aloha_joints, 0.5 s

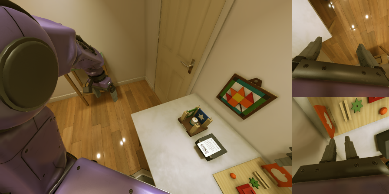R joints 153 41 -30 93 -10 -52 -37, 402 -580 158, 0 1 -100, -35 94 1, 26. L joints 170 -18 -24 121 44 -70 -16, 401 329 329, 0 0 -100, 0 100 0, 94. Torso joints 799. Base. Camera 126 23 714, 64 20 -74, 30 -95 0
[2.962, -0.322, -0.423, 2.106, 0.765, -1.223, -0.276, 1.00, 2.673, 0.720, -0.519, 1.623, -0.178, -0.900, -0.637, 0.28, 0.799, 0.000, 0.000, 0.000]

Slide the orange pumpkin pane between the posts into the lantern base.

[2.962, -0.323, -0.423, 2.106, 0.764, -1.222, -0.277, 1.00, 2.738, 0.837, -0.597, 1.535, -0.241, -0.946, -0.844, 0.28, 0.799, 0.000, 0.000, 0.000]
